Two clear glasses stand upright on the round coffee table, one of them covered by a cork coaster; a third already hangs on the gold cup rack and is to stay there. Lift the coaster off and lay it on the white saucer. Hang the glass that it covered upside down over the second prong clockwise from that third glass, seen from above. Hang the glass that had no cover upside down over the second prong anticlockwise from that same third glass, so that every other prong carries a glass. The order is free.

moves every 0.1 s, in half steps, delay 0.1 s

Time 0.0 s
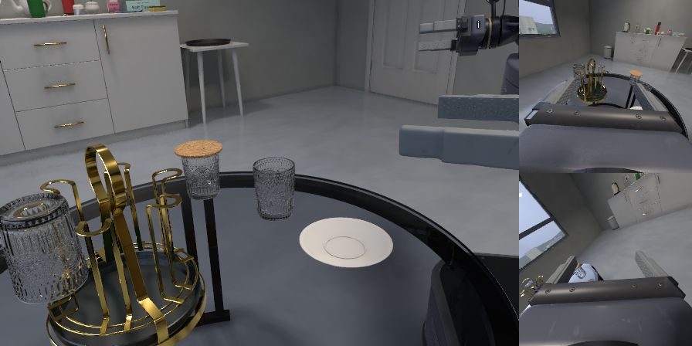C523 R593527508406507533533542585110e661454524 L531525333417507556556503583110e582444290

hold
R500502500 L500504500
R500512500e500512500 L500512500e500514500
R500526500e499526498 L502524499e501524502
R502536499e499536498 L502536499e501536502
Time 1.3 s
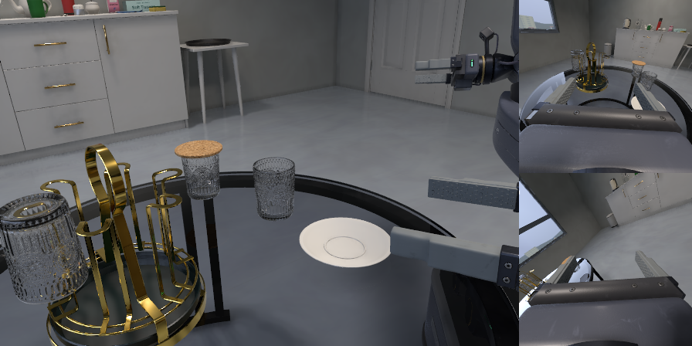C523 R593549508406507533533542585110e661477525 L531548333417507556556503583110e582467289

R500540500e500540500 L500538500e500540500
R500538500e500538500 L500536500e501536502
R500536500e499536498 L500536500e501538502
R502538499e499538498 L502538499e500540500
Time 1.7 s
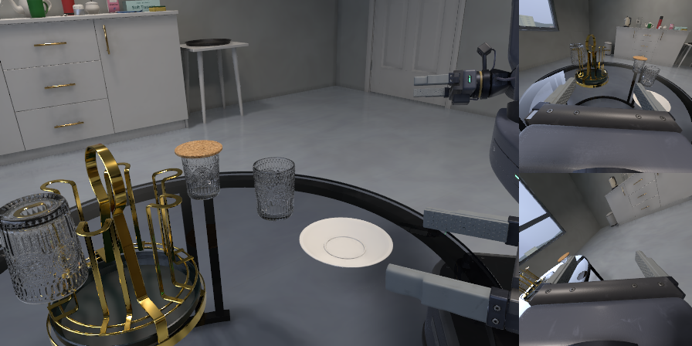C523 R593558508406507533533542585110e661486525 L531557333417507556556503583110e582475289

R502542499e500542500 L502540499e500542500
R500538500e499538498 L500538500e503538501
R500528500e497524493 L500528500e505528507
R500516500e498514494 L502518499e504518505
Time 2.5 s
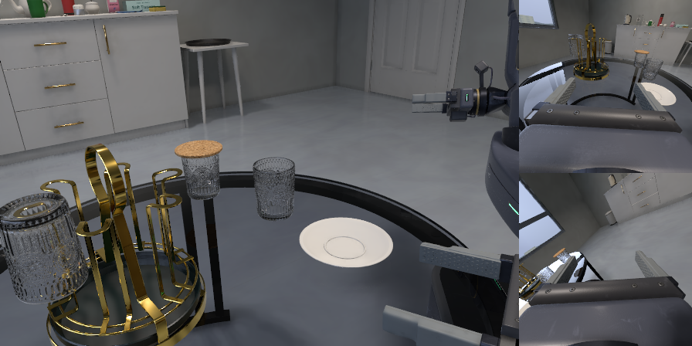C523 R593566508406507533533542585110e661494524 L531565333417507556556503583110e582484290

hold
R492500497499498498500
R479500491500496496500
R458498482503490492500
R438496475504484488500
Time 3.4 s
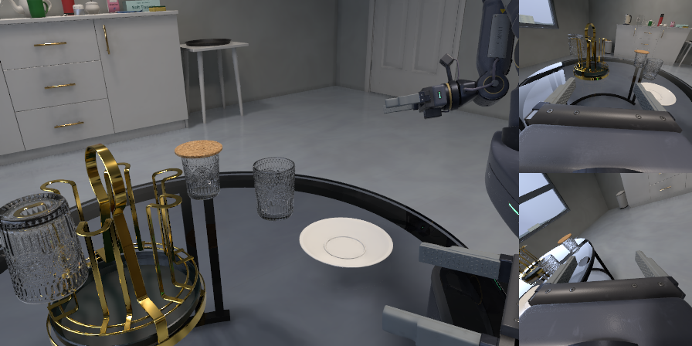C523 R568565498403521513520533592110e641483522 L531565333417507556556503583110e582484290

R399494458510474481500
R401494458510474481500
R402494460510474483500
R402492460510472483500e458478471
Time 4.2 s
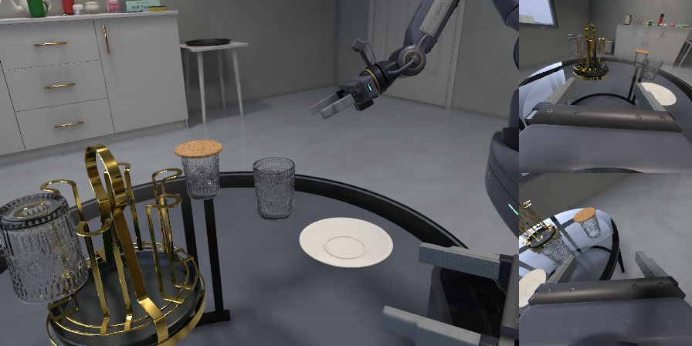C523 R520562479415548479484515598110e617472510 L531566333417507556556503583110e582484290

R405494461514472486500
R402494460514470486500
R403494461516470487500
R407494466516472487500e444596538
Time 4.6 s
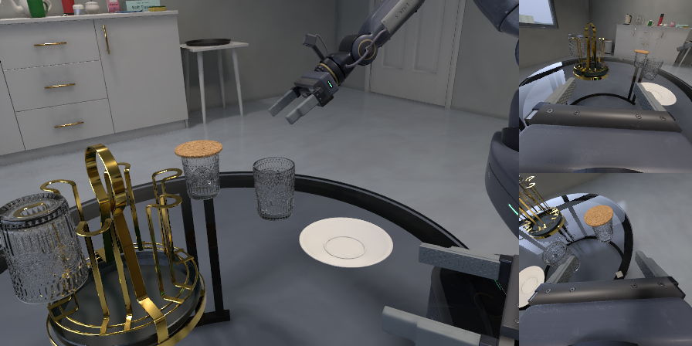C523 R501561471425558468466508594110e605484515 L531566333417507556556503583110e582484290

R407492466514472488500e430596519
R408492464515470490500
R416492467514474492500
R427494473512480493500
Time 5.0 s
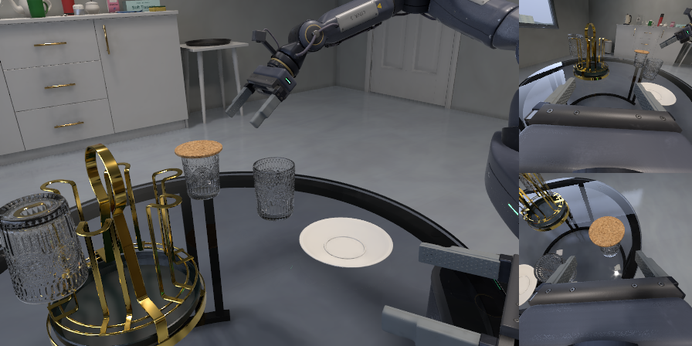C523 R481560463438567460447502585110e588502515 L531566333417507556556503583110e582484290

R447494480507486495500
R465496488504492499500
R483496494
R493498499
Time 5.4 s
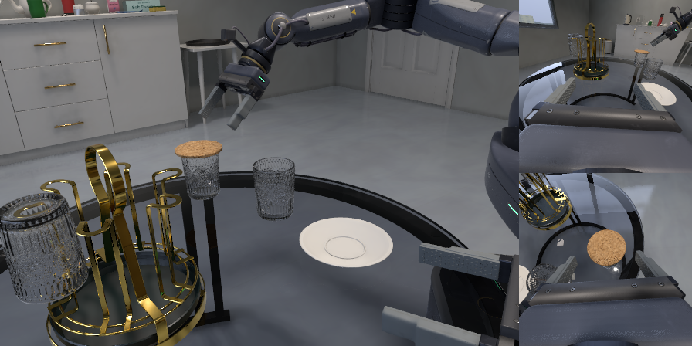C523 R472559460443570458441500581110e580508509 L531566333417507556556503583110e582484290

R498498501
R500498500500500500500
hold
hold
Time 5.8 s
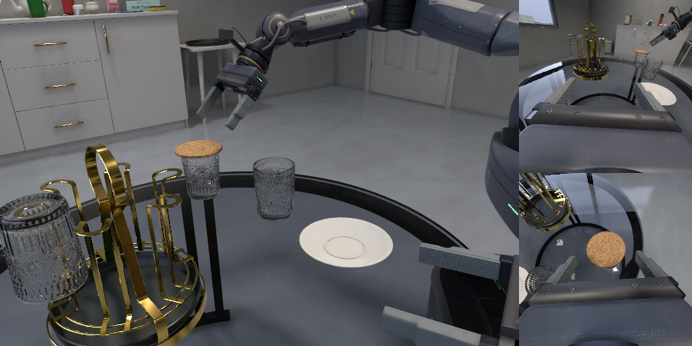C523 R472559460443570458441500581110e579508509 L531566333417507556556503583110e582484290

hold
hold
R503498503
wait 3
R497504497
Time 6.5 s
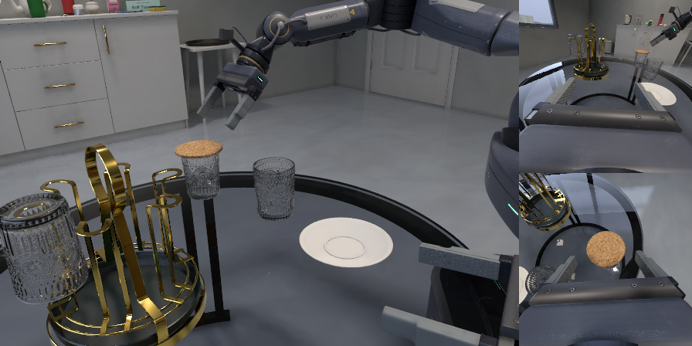C523 R472559460443570458441500581110e579508509 L531566333417507556556503583110e582484290

R491510493
R481522486
R475532480
R471536477
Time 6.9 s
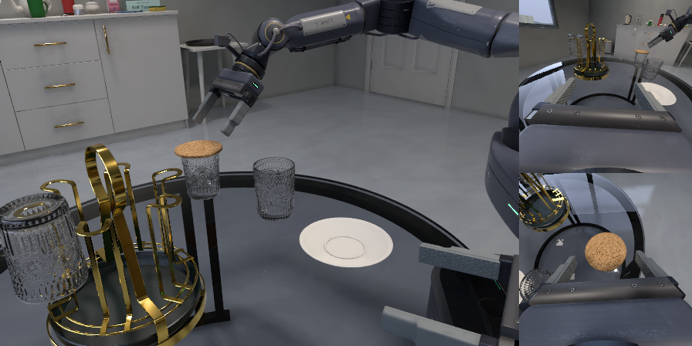C523 R468564457443571458441500581110e575511506 L531566333417507556556503583110e582484290

R472534479502500499500
R478528483
R485518489
R491510495
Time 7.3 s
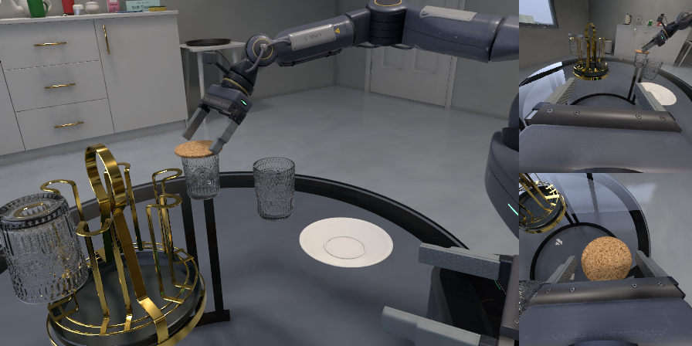C523 R463570453443571459441500581110e570516501 L531566333417507556556503583110e582484290

hold
hold
R500498500
hold
hold
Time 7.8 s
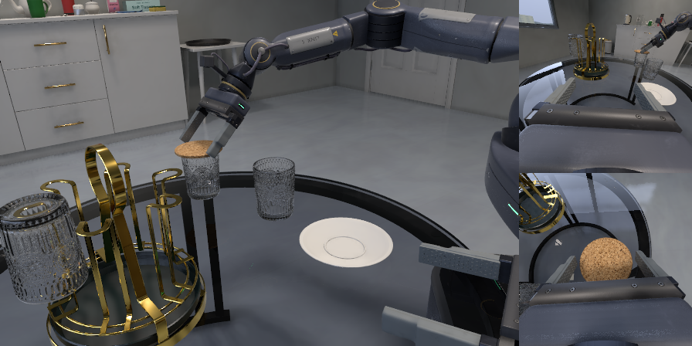C523 R462571453443571459441500581110e569517500 L531566333417507556556503583110e582484290

R502498499498500501460
R502498499498500501460
R503498501500500500460
hold
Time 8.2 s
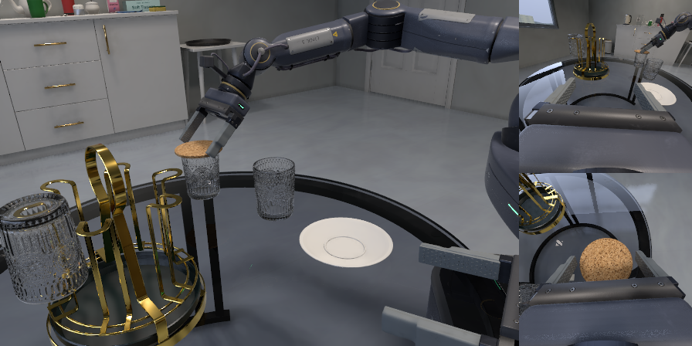C523 R462571453443571458441500581102e570517501 L531566333417507556556503583110e582484290

R502498499500500500460
R500498500500500500490
R500498500500500500490
R503494501500500500490
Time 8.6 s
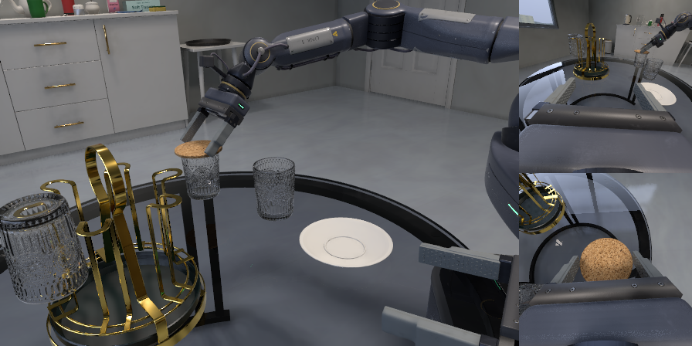C523 R462571453443571459441500581098e569517500 L531566333417507556556503583110e582484290

R502486499
R502472495
R504460483
R509450464500498500500
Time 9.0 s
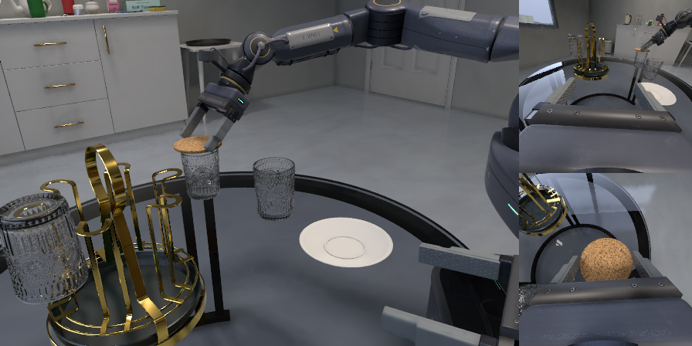C523 R462566451443571459441500581098e570514500 L531566333417507556556503583110e582484290

R513448447500496500500
R516446427500494500500
R522454416500492500500
R534466413498492501500
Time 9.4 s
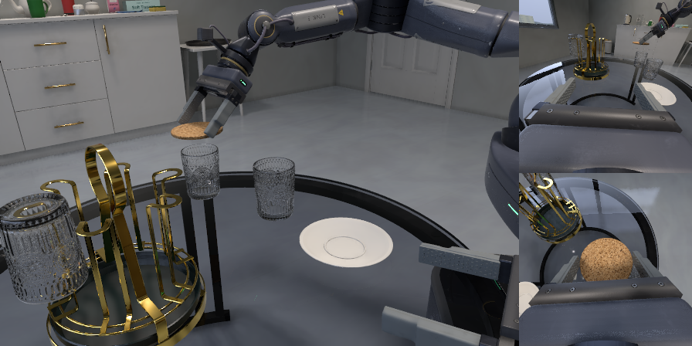C523 R467554434445571456437500578098e569506495 L531566333417507556556503583110e582484290

R546476415499492503500
R560492418500492500500e509456484
R569502420500492500500
R576510426500492500500
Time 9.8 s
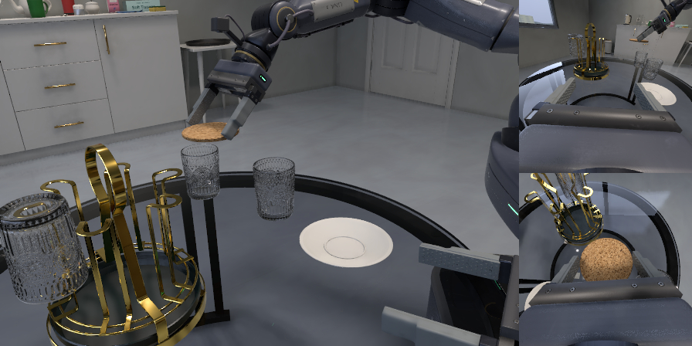C523 R480553416447571453433500574098e570496491 L531566333417507556556503583110e582484290

R579518434500492500500
R582524441500492500500
R584532447500492500500
R585538455499492498500
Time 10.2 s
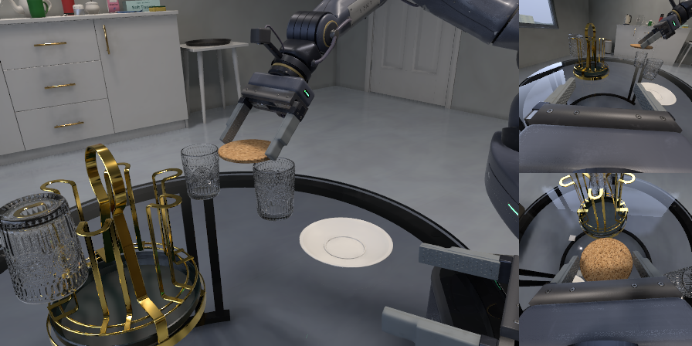C523 R498560403450571450429500570098e573487487 L531566333417507556556503583110e582484290

R582540463499492498500
R568536475498494501500
R551532486500496500500
R542530492500496500500
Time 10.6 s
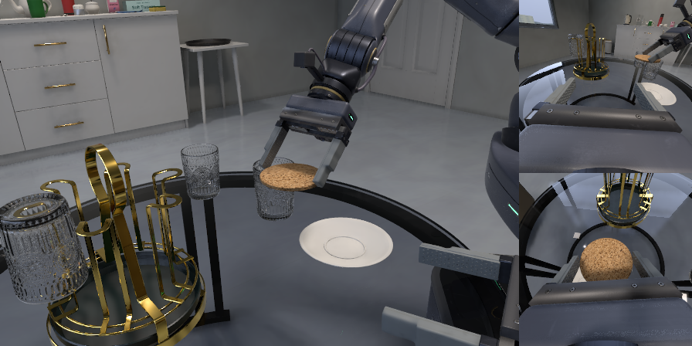C523 R511568398453571447426500567098e576477478 L531566333417507556556503583110e582484290

R542532492500496500500
R552540496500494500500 L502498499
R562552505500494500500
R565554511500496500500
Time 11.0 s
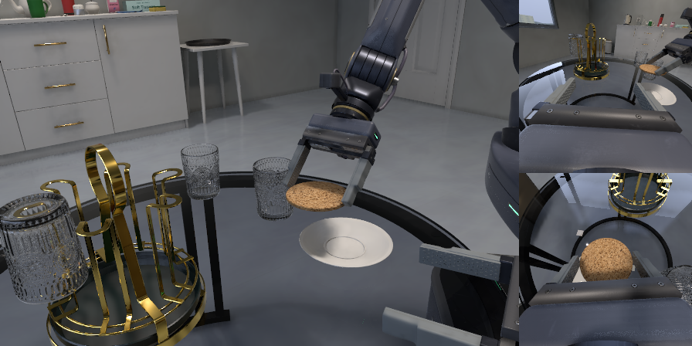C523 R523578397455570445423501564098e579467453 L531566333417507556556503583110e582484290

R559544509501496502500
R547532505
R533522502500498500500
R520512501
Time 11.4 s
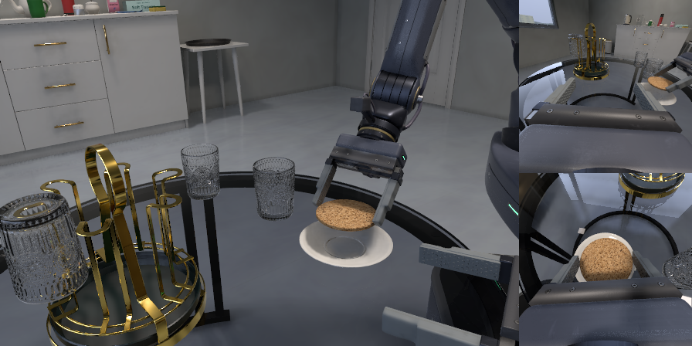C523 R531584398456570444422500562098e579468445 L531566333417507556556503583110e582484290

R510506503
hold
hold
hold
R499500498
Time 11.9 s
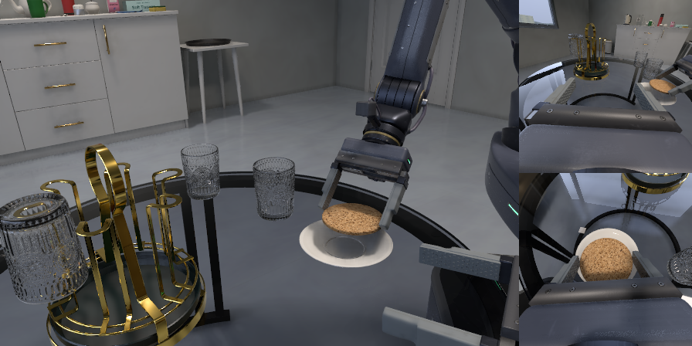C523 R532585398456570444422500562098e578469444 L531566333417507556556503583110e582484290

R499504496
R494512491
R491520488502498499500
R490524487
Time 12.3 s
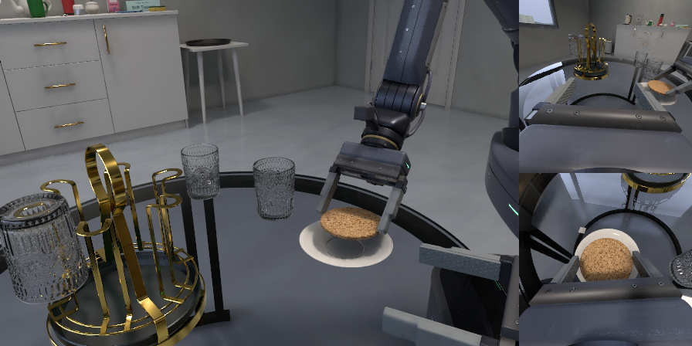C523 R531588396457571444421500561098e576471442 L531566333417507556556503583110e582484290

R491524488
R493518492
R497514497
R499508498
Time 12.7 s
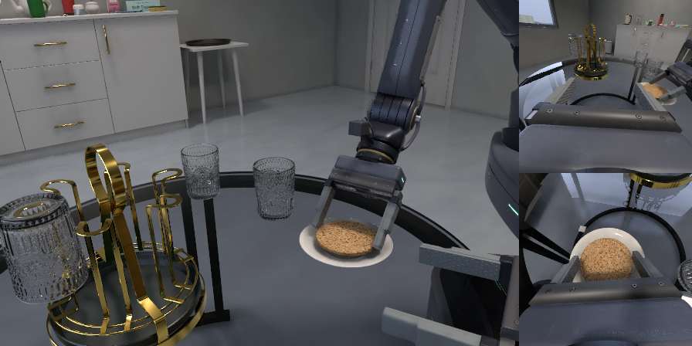C523 R529592394457571444421500561098e573475439 L531566333417507556556503583110e582484290

hold
hold
R501498502
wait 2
R502498499500500500510
R502498499500500500508
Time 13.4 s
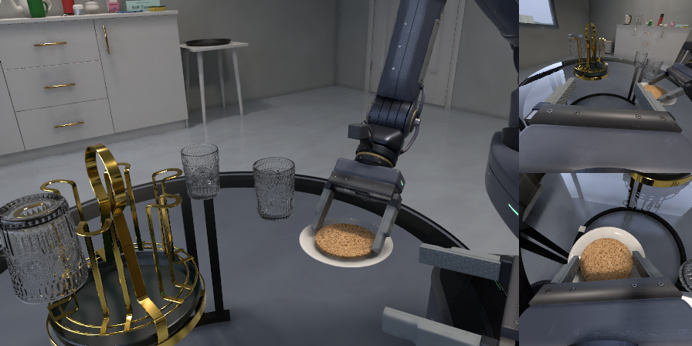C523 R529593394457571444421500561098e573476438 L531566333417507556556503583110e582484290

hold
R501500502
R501500502
R503496503
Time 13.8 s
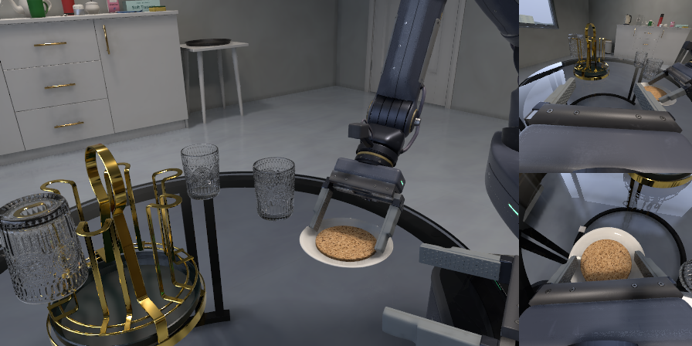C523 R529593394457571444421500561106e573476439 L531566333417507556556503583110e582484290

R505488507
R510476515499500503500
R515468526497502503500
R519468546491502506500
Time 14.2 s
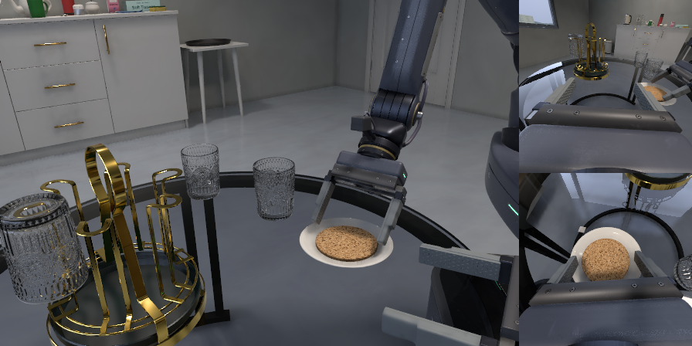C523 R531588398456570444421500562106e576472442 L531566333417507556556503583110e582484290

R520472565488502509500
R516480582486502512500
R504488591482504514500
R490494599481504516500
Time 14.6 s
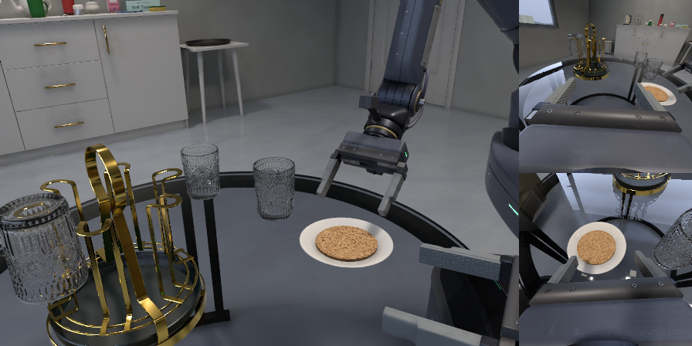C523 R534584415449560438423500564106e575472457 L531566333417507556556503583110e582484290

R477494600481504516500
R463494595481504516500
R451492587481504516492
R447494573484504515500
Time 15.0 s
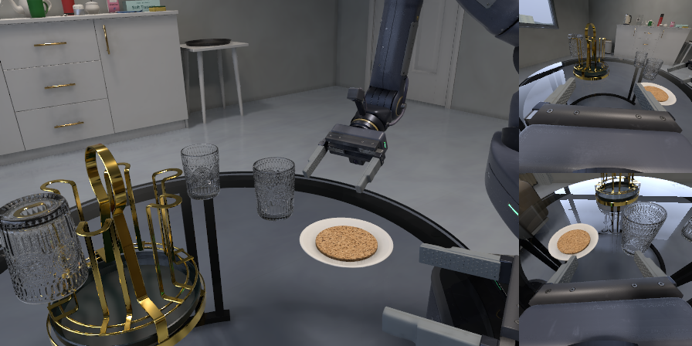C523 R526582435440543432425500566106e572480474 L531566333417507556556503583110e582484290

R450494557487502512500
R459496538490502508500
R470496523e493514505
R483498511e495508498
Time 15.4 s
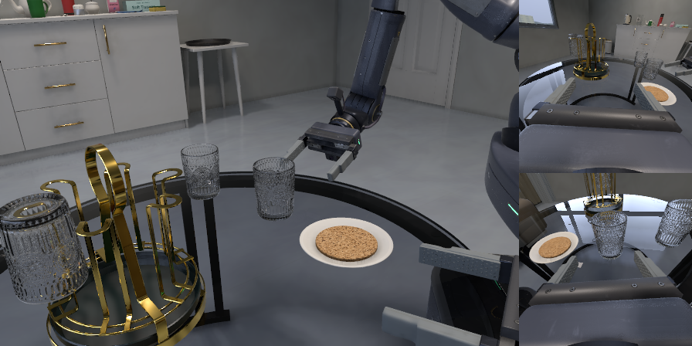C523 R517582444437535430426500567098e571485480 L531566333417507556556503583110e583484290

R493498505e497504499
Re500500500
hold
R502498499498500501500
hold
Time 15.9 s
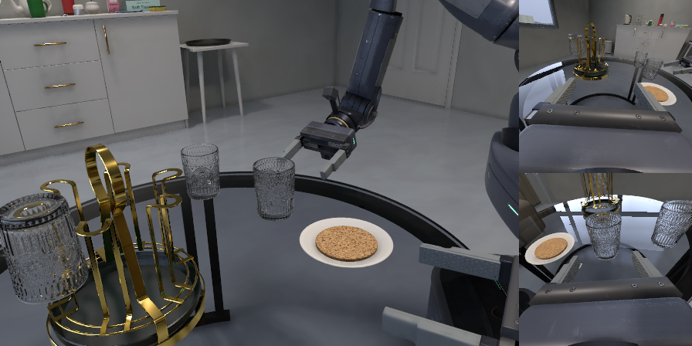C523 R516582445437535431426500567098e571486480 L531566333417507556556503583110e583484290

hold
R496500495499500503500
R489504489496500506500
R480508478490500508500
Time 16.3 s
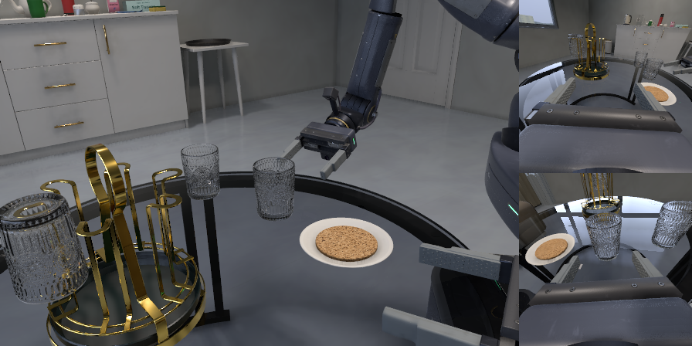C523 R515582444436532430426500567098e570487480 L531566333417507556556503583110e583484290

R471512466487500512500
R459514456484500515500
R454516450483500516500e465566488
R457514452486500512500e471554481
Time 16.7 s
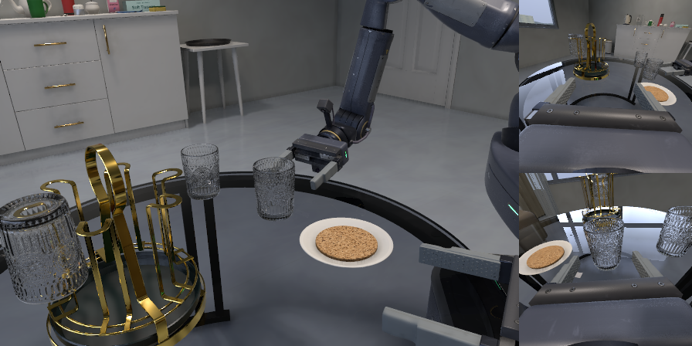C523 R508585436434520427426500567098e563499479 L531566333417507556556503583110e583484290

R467510460491500510500
R475504471494502507500
R484502483
R492500490498500501500
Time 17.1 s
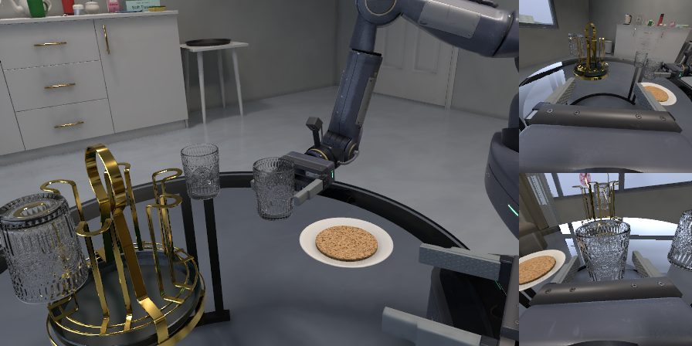C523 R500587428433511427426500567098e560506476 L531566333417507556556503583110e583484290

hold
R500498500
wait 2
R502498499500500500460
R502498499500500500460
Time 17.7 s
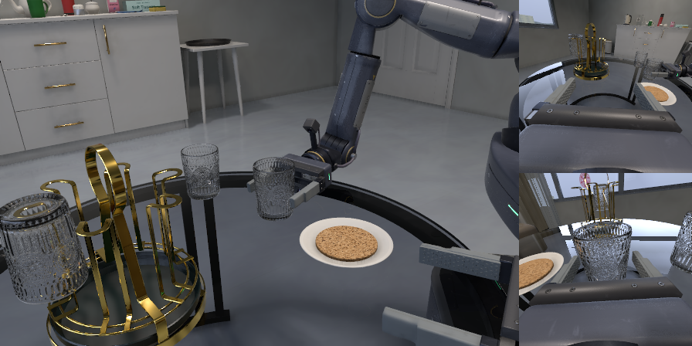C523 R500587427433510426426500567098e560506476 L531566333417507556556503583110e583484290

R501498502500500500460
R501500502
R501500502500500500460
R502498499500500500460
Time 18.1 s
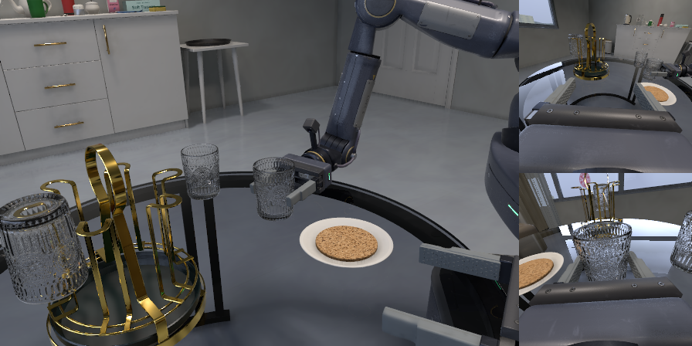C523 R500587427433511426426500567074e560506476 L531566333417507556556503583110e583484290

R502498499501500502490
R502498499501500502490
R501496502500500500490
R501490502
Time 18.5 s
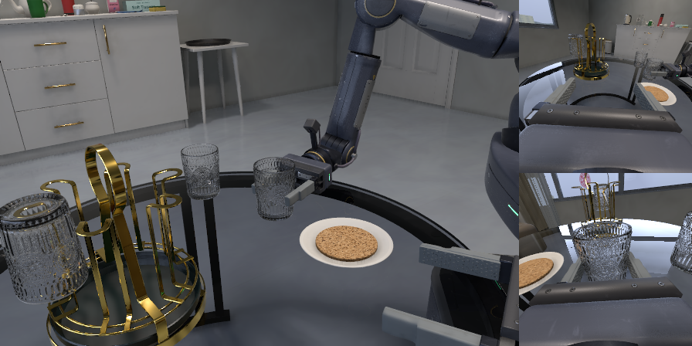C523 R500587427433511426426500567074e560506476 L531566333417507556556503583110e583484290

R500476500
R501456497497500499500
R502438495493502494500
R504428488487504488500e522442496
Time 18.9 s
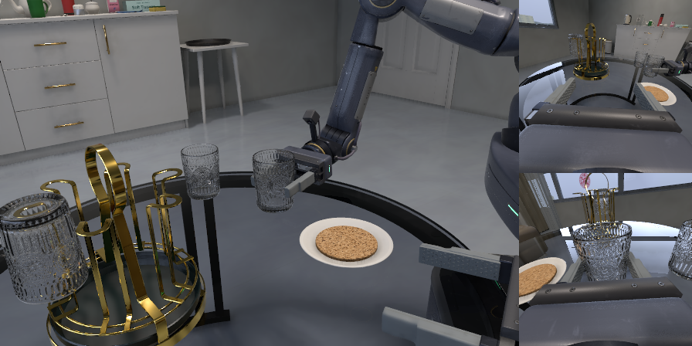C523 R500579427433511427426503568076e563498477 L531566333417507556556503583110e583484290

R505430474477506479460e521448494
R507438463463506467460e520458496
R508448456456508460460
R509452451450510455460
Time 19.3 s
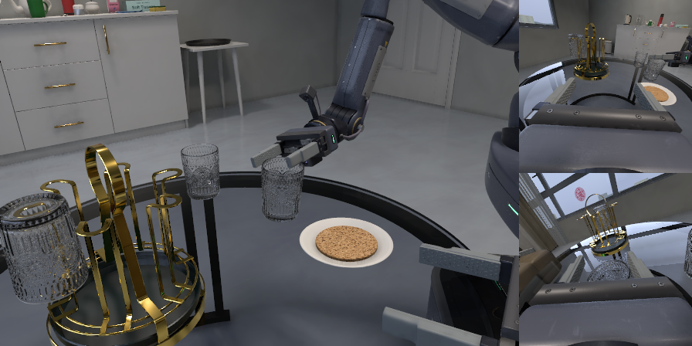C523 R501566419431508428434535567080e567489475 L531566333417507556556503583110e583484290

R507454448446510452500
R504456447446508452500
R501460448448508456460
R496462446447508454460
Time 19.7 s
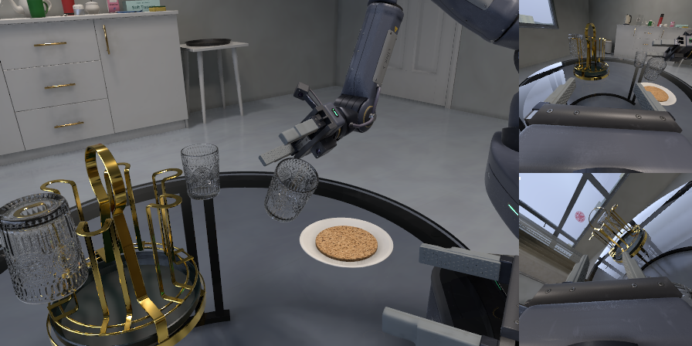C523 R501556407428504430459578547048e569485476 L531566333417507556556503583110e583484290

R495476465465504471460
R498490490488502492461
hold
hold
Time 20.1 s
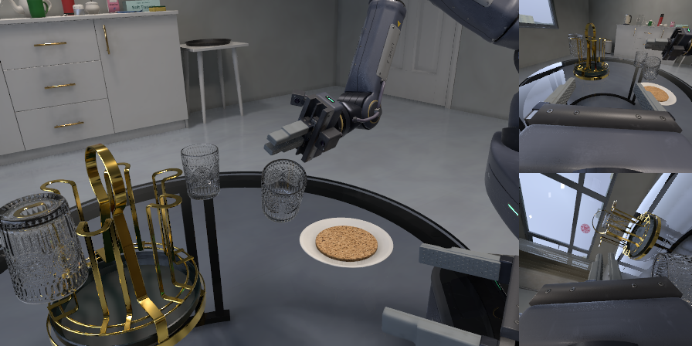C523 R500553403427503432471589534000e569486476 L531566333417507556556503583110e583484290

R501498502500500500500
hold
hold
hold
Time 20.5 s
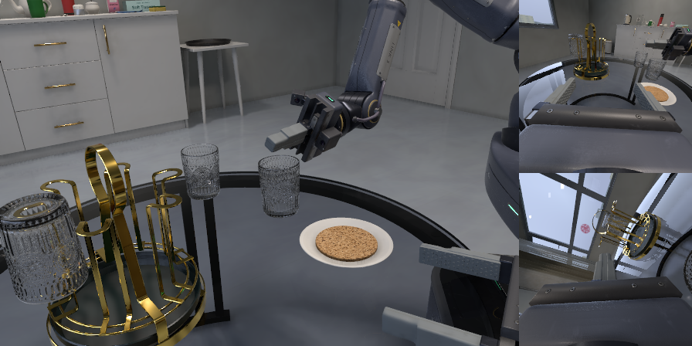C523 R500553403427503432472590534000e569485476 L531566333417507556556503583110e583484290

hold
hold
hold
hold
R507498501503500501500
